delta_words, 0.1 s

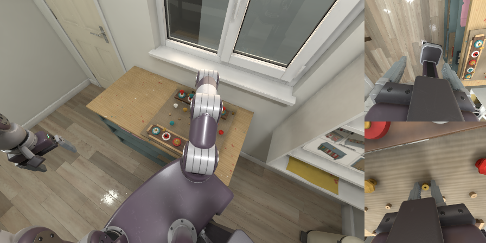R 118 852 556, 0 100 0, 87 0 -49, 29. L -451 490 157, 0 100 0, 73 0 68, 94. Base. Head -43 57. Camera 885, 0 84 54, 100 0 0

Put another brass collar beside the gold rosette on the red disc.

R near 1 tipaway 0 close 18 L right 0 tipaway 0 B500500500
